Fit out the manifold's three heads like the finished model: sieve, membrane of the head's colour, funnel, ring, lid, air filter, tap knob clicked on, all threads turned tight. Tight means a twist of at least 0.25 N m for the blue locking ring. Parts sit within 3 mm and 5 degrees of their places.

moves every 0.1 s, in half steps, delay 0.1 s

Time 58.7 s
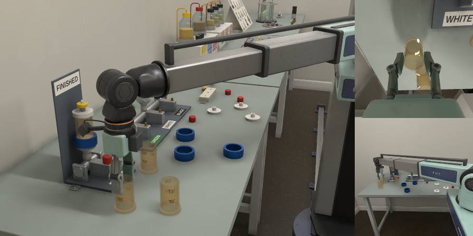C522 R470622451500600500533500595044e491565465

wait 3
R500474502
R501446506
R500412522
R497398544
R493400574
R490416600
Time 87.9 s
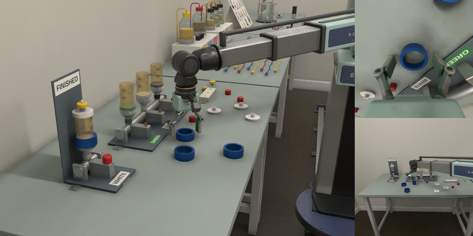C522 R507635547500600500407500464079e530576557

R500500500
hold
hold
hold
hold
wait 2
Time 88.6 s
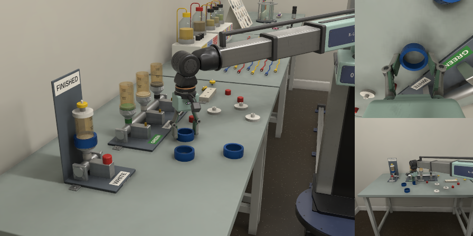C522 R507635547500600500407500464058e530576557

R500476500500498500500
R500448500500492500500
R500412500500482500500
R500388500500470500500
R498374502500458500500
R493368507500450500500
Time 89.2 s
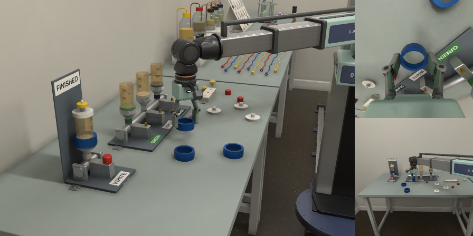C522 R507620547500600500412500453058e530560557

R480372516500444500500
R468378528500440500500
R450390545500436500500
R435404558500434500500
R421426570500434500500
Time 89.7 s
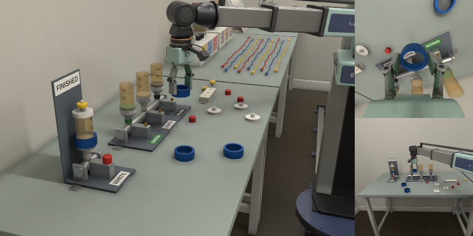C522 R501594553500600500439500421058e523538563

R411442578500436500500
R404454581500440500500
R404462582500444500500
R406476581500450500500
R413490576500458500500
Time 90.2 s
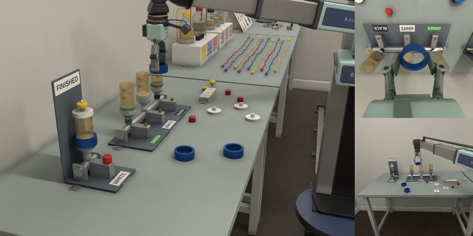C522 R482582569500600499479500402058e504529578

R436512554502470500500
R460530535502482500500
R483530513
R495518505
R500506502
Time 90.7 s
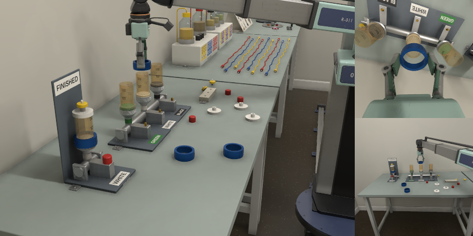C522 R471585578501600500497500400058e495532584

hold
hold
R500506500
R502512500
R502518500
R500522500
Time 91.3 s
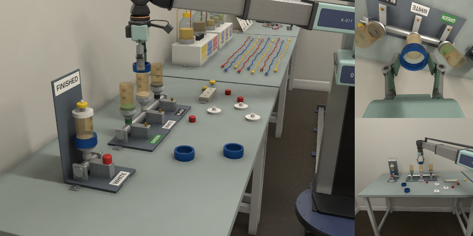C522 R471587579500600500497500400058e495534584

R500530500
R500540500
R500552500
R500562500
R500566500
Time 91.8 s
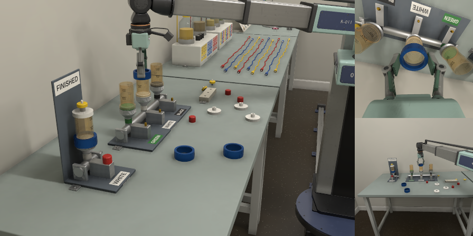C522 R471595579500600500497500400058e495542584

R500566500
R500556500
R500544500
R500534500
R500524500
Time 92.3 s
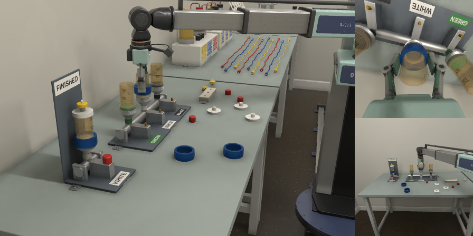C522 R471607579500600500497500400058e495552584

R500514500
hold
hold
R500502498500548502500
R498502498500598502500
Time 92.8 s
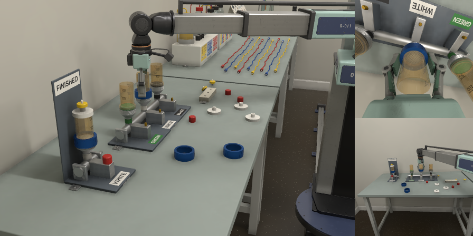C522 R471609579501600500496500400058e496554584

R498502498500638502500
R498502498498650500500
R498502498498654500500
R498502498500654502500
R498502498500654502500
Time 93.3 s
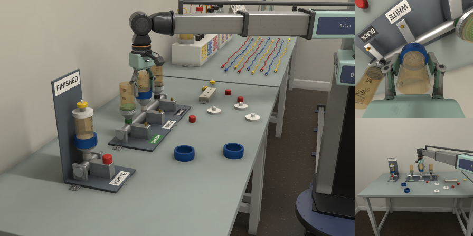C522 R471609579501600500415500448058e496554584

R496502497500654502500
R496502497500654502500
R496502497500654502500
R496502497500654502500
R495502497500654502500
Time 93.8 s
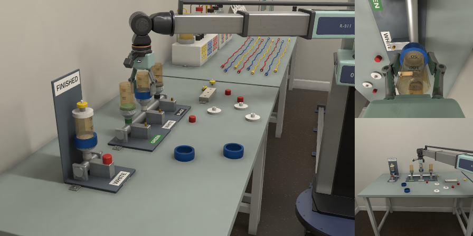C522 R472610579501600500416500554058e496554584

R495502497500654502500
R495502497500654502500
R494502499500654502500
R494502499500654500500
R494502499500654500500
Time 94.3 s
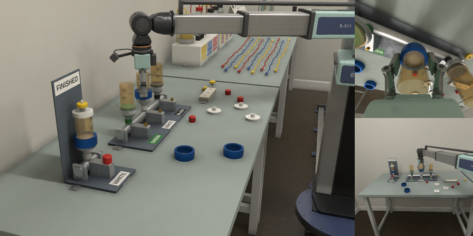C522 R472610579500600500512500599058e496554584

R496502499500654500500
R496502499502654500500
R496502499502656500500
R496502501502656500500
R496502501500654500500
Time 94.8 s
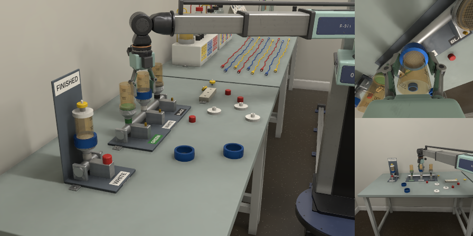C522 R472610579500600500595500532058e496554584

R498502500500654500500
R498502500500654500500
R498502500500654500500
R498502500500646500511
R498502500500606500500
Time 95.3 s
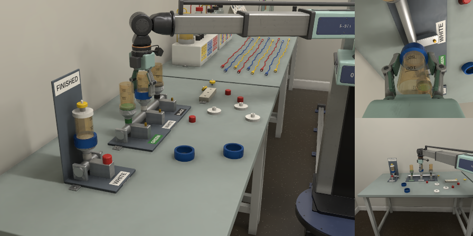C522 R472610579500600500570500429058e496554584

R498502500500558500500
hold
hold
hold
hold
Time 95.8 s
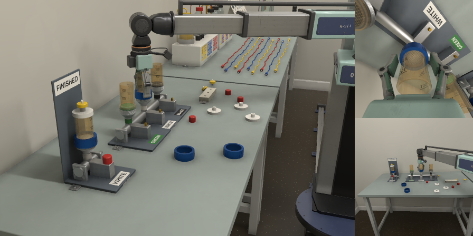C522 R471610579500600500541500409070e496554584

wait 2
R500500500500450500500
R500500502500400500500
R500500502500362500500
R500500502500352500500
R500500500500348500500
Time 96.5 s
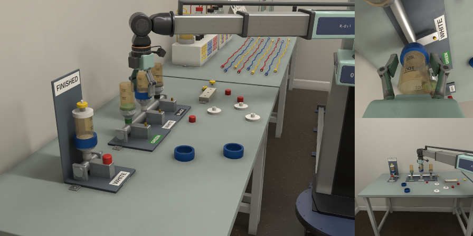C522 R471610579500600500588500453069e496554584

R498500500500346500500
R498500498500346500500
R498500498500346500500
R500500498500346500500
R500500500500346500500
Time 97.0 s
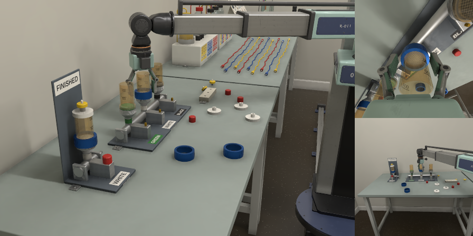C522 R471610579500600500581500559069e495554584

R500500500500346500500
R500500500500346500500
R500500500500346500500
R500500500500346500500
R500500500500348500500
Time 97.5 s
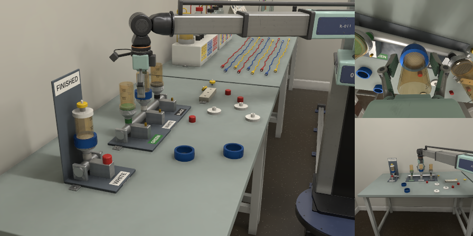C522 R471610579500600500482500598069e495554584

R500500500500348500500
R500500500500346500500
R500500500500346500500
R500500500500346500500
R502500500500346500500
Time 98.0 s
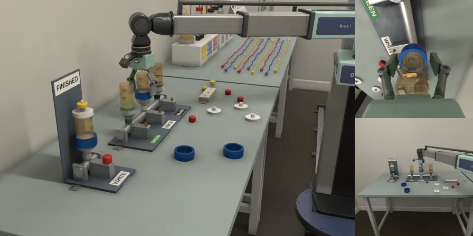C522 R471610579500600500404500526069e495554584

R502500500500346500500
R502500500500346500500
R500500500500346500500
R500500500500346500500
R500500500500346502500
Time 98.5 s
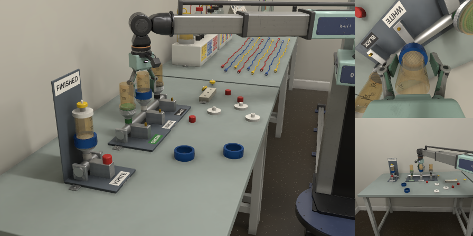C522 R471610579501600500435500424069e495554584

R500500500500354502484
R500500500500396500500
R500500500500444500500
R500500500500480500500
hold
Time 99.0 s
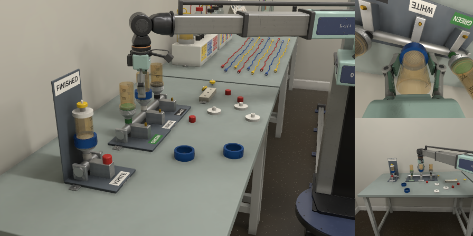C522 R471610579500600500497500400059e496554584

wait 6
R498500498
hold
hold
R498502498500550500500
R498502498500600500500
R498502498500638500500
R498502498500650500500
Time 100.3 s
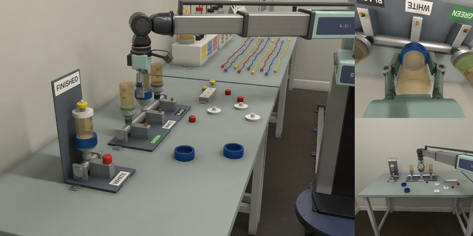C522 R471610579500600500466500406058e495554584

R499502496500654500500
R499502496500654500500
R499502496500654502500
R499502496500656502500
R497502495500656502500
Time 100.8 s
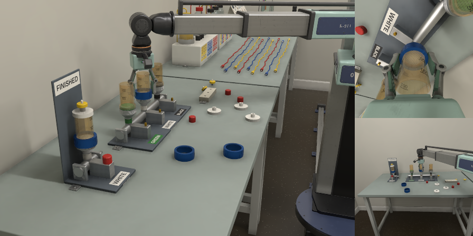C522 R472610579500600500401500489059e496554584

R497500495500656502500
R497500495500654502500
R497500495500654502500
R497500495500656502500
R495500495500656502500
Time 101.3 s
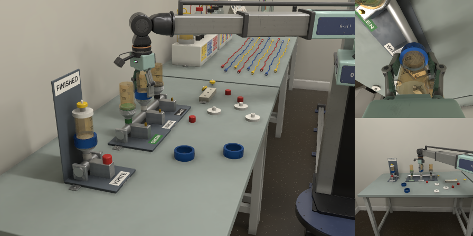C522 R472610579501600500447500585058e496554584

R495500497500656502500
R495500497500654502500
R495500497502654502500
R495500497502656500500
R496500497502656500500
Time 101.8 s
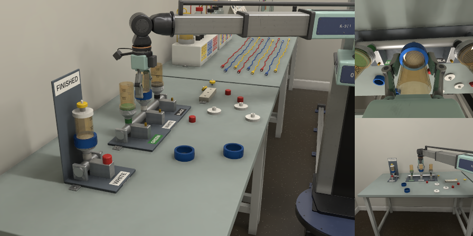C522 R472610579500600500553500585058e496555584

R496500497500656500500
R496500499500654500500
R496500499500654500500
R496500499500656500500
R496500499500656500500
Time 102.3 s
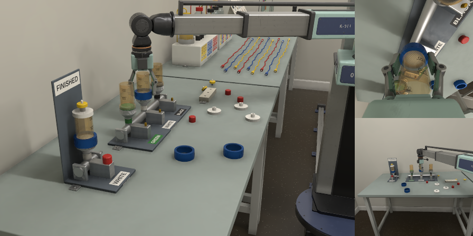C522 R472610578500600500599500489058e496555584

R498500500500656500500
R498500500500646500511
R498500498500606500500
R498500498500558500500
hold
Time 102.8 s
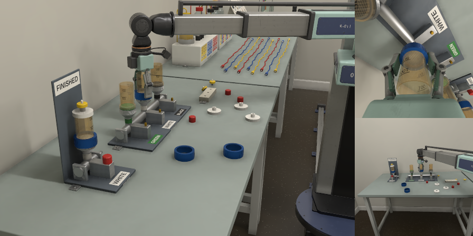C522 R471611578500600500545500411066e496555584

hold
hold
hold
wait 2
R500500500500450500500
R500500500500400500500
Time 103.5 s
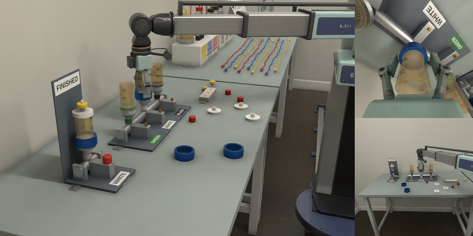C522 R471611578500600500546500411070e496555584

R500500500500362500500
R500500500500352500500
R500500500500348500500
R500500500500346500500
R500500500500346500500
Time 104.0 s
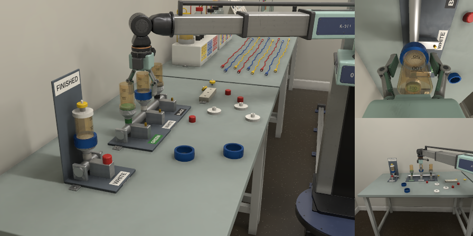C522 R471610578500600500600500496070e495555584

R500500500500346500500
R500500500500346500500
R500500500500346500500
R500500500500346500500
R500500500500346500500
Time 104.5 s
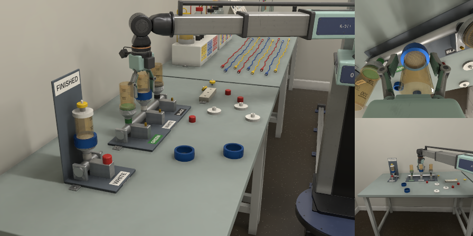C522 R471610578500600500547500588070e495555584

R500500500500346500500
R500500500500348500500
R500500500500348500500
R500500500500346500500
R500500500500346500500
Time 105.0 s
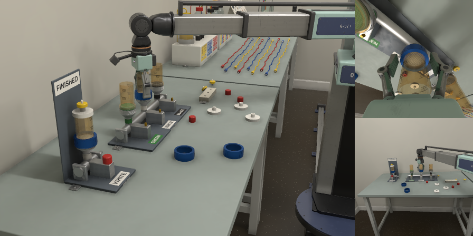C522 R471610578500600500441500581070e496555584

R500500500500346500500
R500500500500346500500
R500500500500346500500
R500500500500346500500
R500500500500346500500
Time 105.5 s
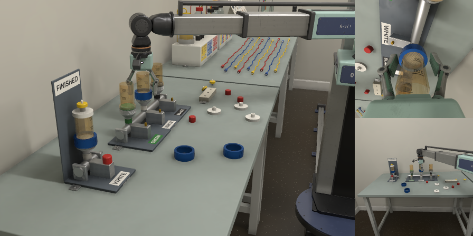C522 R471610578500600500402500482070e495555584

R500500500500346500500
R500500500500346500500
R500500500500348500500
R500500500500356500484
R500500500500396500500
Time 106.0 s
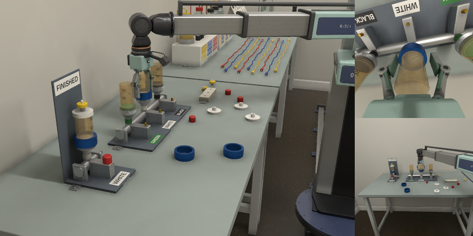C522 R471610578500600500473500404070e495555584

R500500500500442500500
hold
hold
hold
hold
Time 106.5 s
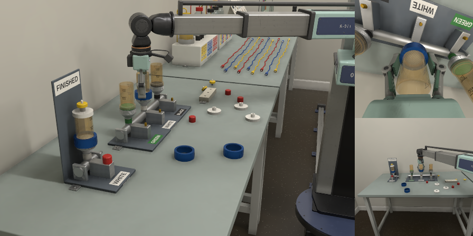C522 R471610579500600501498501400058e495555584

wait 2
R498500498498550500500
R498502498498600502500
R498502498498640502500
R499502496500652502500
R499502496498656502500
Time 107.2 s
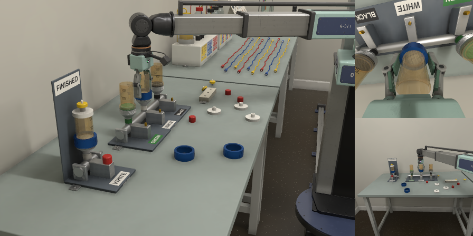C522 R471610579500600501438501422058e495555584

R499502496498656502500
R499500496498656502500
R499500496500656502500
R497500495500656502500
R497500495500656502500
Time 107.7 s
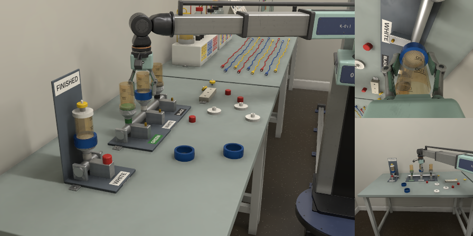C522 R472611579501600501402501522058e496555584

R497500495500656502500
R497500495500656502500
R495500495500656502500
R495500495500656502500
R495500497500656502500
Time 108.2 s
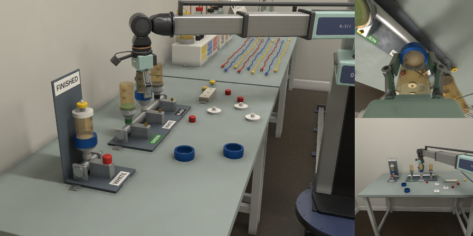C522 R472611579501600500477500597058e496555584

R495500497502658502500
R495500497502658502500
R495500497502656502500
R496500497500656500500
R496500497500656500500
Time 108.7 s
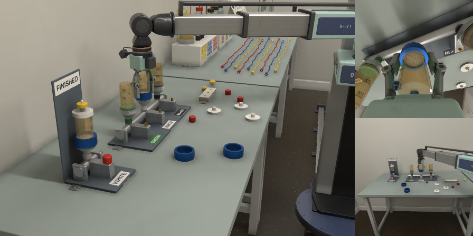C522 R472611578500600500578500563058e496555584

R496500499500656500500
R496500499500656500500
R496500499500656500500
R496500499500658500500
R498500500500658500500
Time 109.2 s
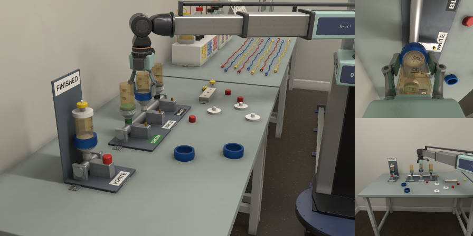C522 R471611578500600500590500457058e496555584

R498500500500650500511
R498500498500608500500
R498500498500558500500
hold
hold
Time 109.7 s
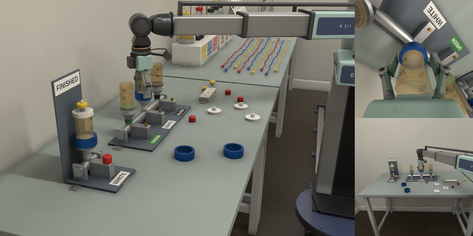C522 R471611578500600500541500409070e495555584

hold
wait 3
R500500500500454500500
R500500500500406500500
R500500500500368500500
R500500500500358500500
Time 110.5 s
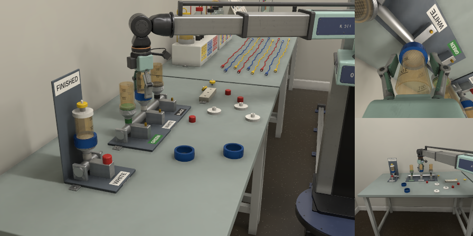C522 R471611578500600500567500426070e495555584

R500500500500354500500
R500500500500354500500
R500500500500354500500
R500500500500354500500
R500500500500354500500
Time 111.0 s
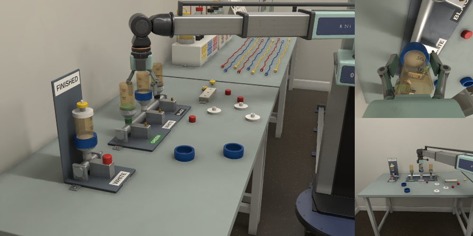C522 R471611578500600500597500522070e495555584

R500500500500354500500
R500500500500354500500
R500500500500354500500
R500500500500352500500
R500500500500352500500
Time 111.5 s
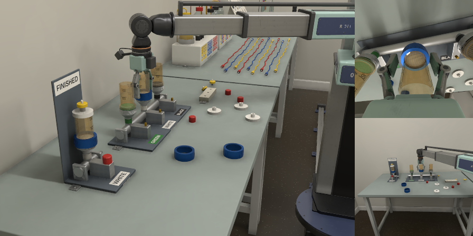C522 R471611578500600500527500596070e496555584

R500500500500354500500
R500500500500362500484
R500500500500400500500
R500500500500444500500
R500500500
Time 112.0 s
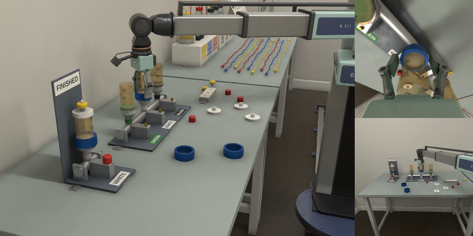C522 R471611578500600500439500579059e496555584

hold
hold
hold
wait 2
R500500500500538500500
R500500500500574500500
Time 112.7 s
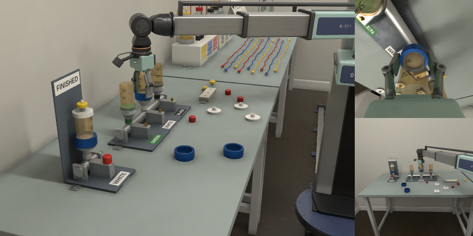C522 R471611578500600500438500578058e496555584

R500500500500602500500
R500500500500610500500
R500500498500614500500
R500500498500614500500
R500500498500614500500
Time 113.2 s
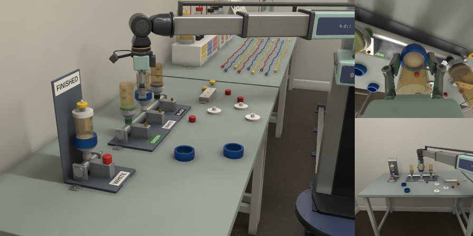C522 R471611579500600500512500599058e495555584

R500500498500610500500
R501500496500594500500
R501500496500574500500
R501500496500558500500
R501500494500552500500
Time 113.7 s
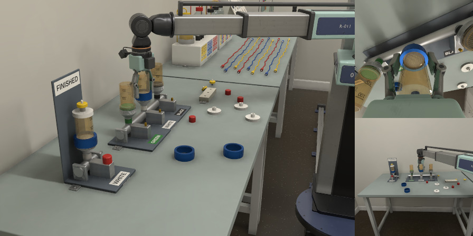C522 R471611579500600500570500572058e496555584

R501500494498552500500
R499500494498552500500
R499500494498550500500
R499500494498550500500
R499500494500550500500
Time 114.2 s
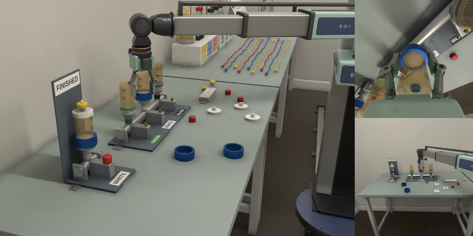C522 R471611579500600500591500541058e496555584

R499500494500550500500
R499500494500552500500
R496500497498550502500
R500500500500498500500
hold
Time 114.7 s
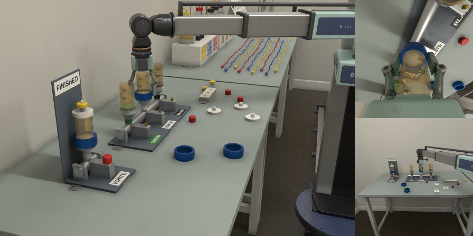C522 R472611578500600500599500512059e496555584

hold
hold
hold
R500500502500512500500
R500500502500524500500
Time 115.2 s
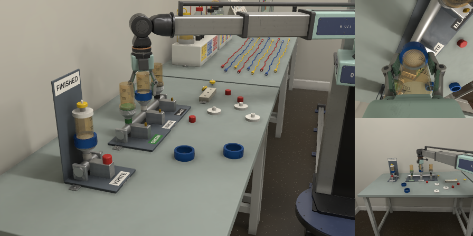C522 R472611578501600500598499519058e496555583

R500500502500526500500
hold
hold
hold
hold
